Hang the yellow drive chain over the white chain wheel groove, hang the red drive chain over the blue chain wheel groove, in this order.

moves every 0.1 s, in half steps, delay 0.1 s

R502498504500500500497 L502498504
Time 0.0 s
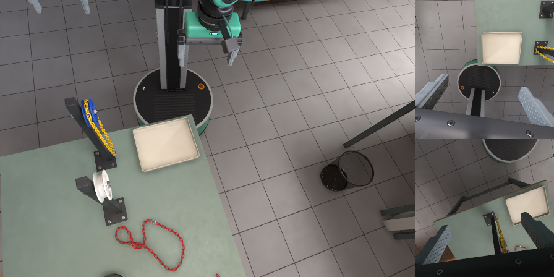C566 R417635398500600501599499512110e336595440 L513625356501600500401501487110e592585403

R509506493496504502500 L509498507
R521518477489508507492 L517498510
R534528464481514510500 L526498513
R543534455477516513492 L534500516
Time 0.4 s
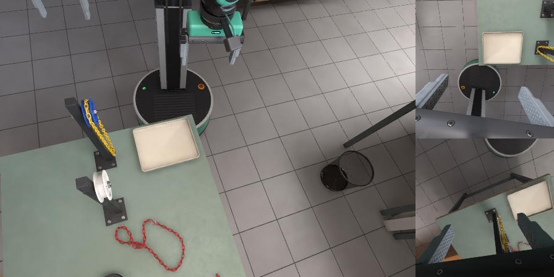C566 R419638395497600496600503508099e338594437 L515625357501600500401501487110e593585404

R546540448474520515500 L539500520
R549546442470522516492e558474416 L539498522
R547548438466522516500 L539498524
R545550438461522515492 L541498523
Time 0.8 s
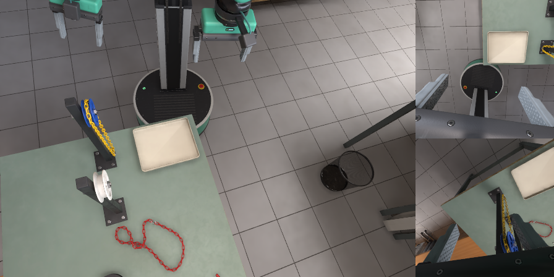C566 R429647382484596478598515491083e347589422 L523625360501600500401501487110e600585407

R543550438455522513500 L541498523
R541550439451522512493 L537498522
R536546443451520512500 L530498519
R528542450451518510497 L526498515
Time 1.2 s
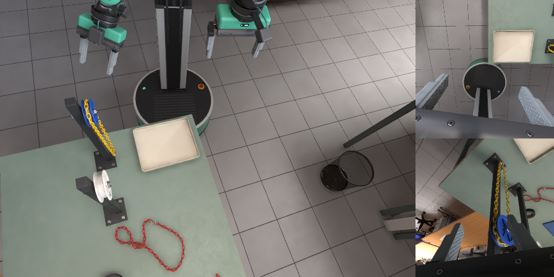C566 R437659369468583453593519469068e363589404 L531625364501600500401501487110e608586412

R523536457455516509500 L518498512
R518530466463514507500
R512520478474508505500
R505508491
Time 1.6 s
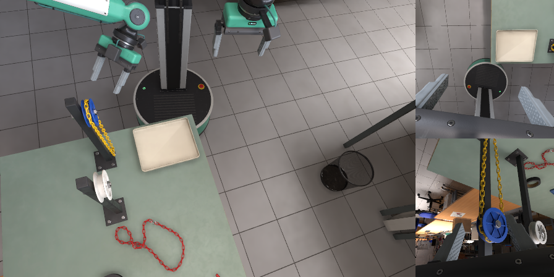C566 R442666360457564436588514454065e379595391 L534625366500600500401501487110e611587414

R500500500496500500500
hold
R498498504
hold
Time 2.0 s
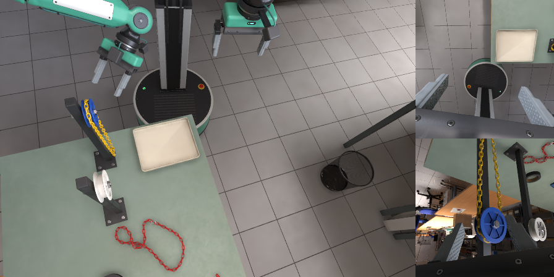C566 R442667359456561434588513454065e381597389 L534625366501600500401501487110e611587414

hold
R500496504 L500498504
hold
hold
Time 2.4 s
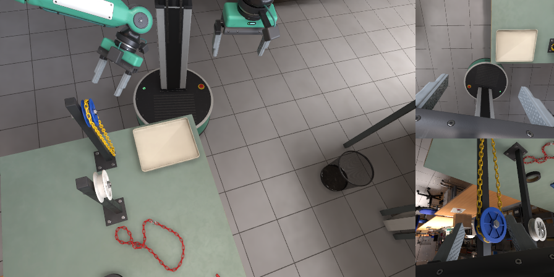C566 R442667359456561434588513454065e381596389 L534625366501600501401501487110e611587414

hold
hold
R491524493492506499475
R482550484484514498500
R475566475477516497500
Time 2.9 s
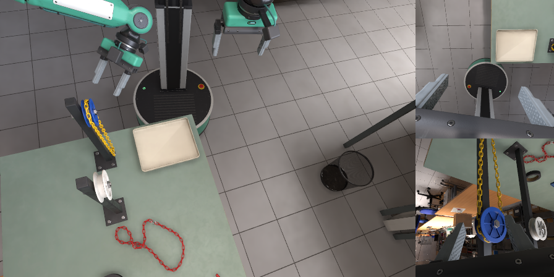C566 R442668359455560434587511452051e382598389 L534625366501600500401501487110e611587414

R472568469475516497500
R470558469480512498500 L500498502
R472542469486508500500
R476526471492504501500
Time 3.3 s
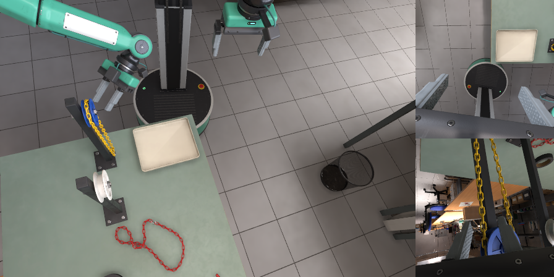C566 R436682352448550430581502441040e384608387 L534625366501600501401501487110e611587414

R479516476496500500500
R486506482
R490502487
R495500495
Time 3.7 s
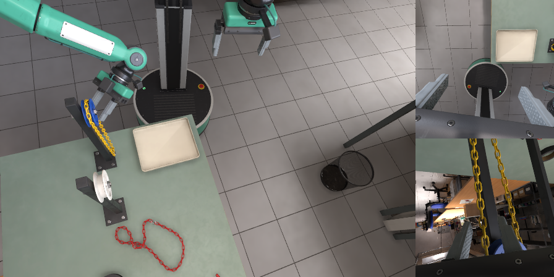C566 R431687346447547429580500440040e382610388 L534625366501600500401501487110e611587414

hold
hold
R500498504500500502460
hold
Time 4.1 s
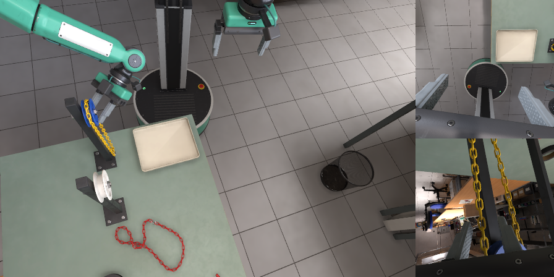C566 R430687345447547429580500440040e382610388 L534625366501600501401501487110e611587414

hold
hold
hold
hold
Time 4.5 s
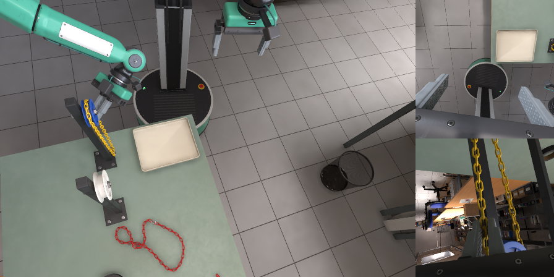C566 R430687345447547429580501440010e382610388 L534625366501600501401501487110e611587414

R500498502
hold
hold
hold
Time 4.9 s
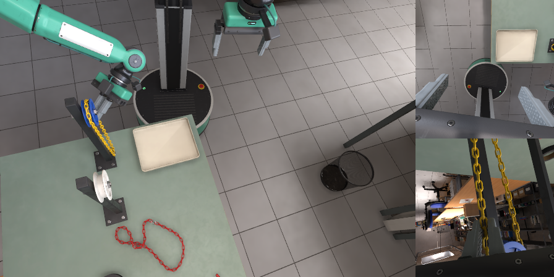C566 R430687345447547429580501440010e382610388 L534625366501600501401501487110e611587414

hold
hold
hold
hold
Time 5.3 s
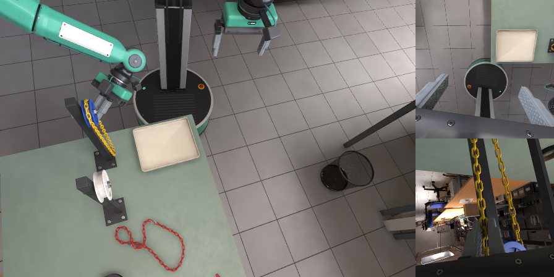C566 R430687345447547429580501440010e382610388 L534625366501600501401501487110e611587414

hold
hold
hold
hold
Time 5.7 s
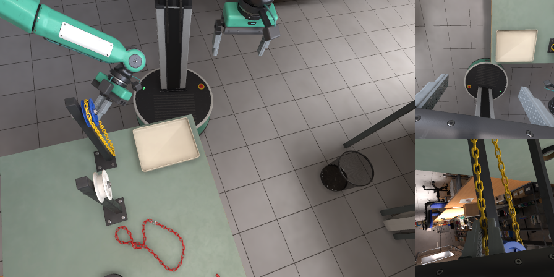C566 R430687345447547429580501440010e382610388 L534625366501600501401501487110e611587414

hold
hold
hold
hold
